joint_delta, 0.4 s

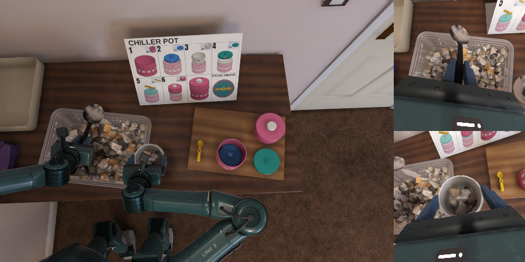R joints 105 59 -103 143 -125 84 91, 410 -203 1041, 64 -5 -77, -7 -100 1, 98. L joints 136 4 -129 110 -95 53 89, 484 11 1066, 61 3 -79, -20 -96 -19, 18. Torso joints 412. Base. Camera 263 -361 1904, 26 -1 -97, -6 -100 0

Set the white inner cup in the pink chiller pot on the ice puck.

R499499500499499499500490 L441415501499341587855491 B500500500
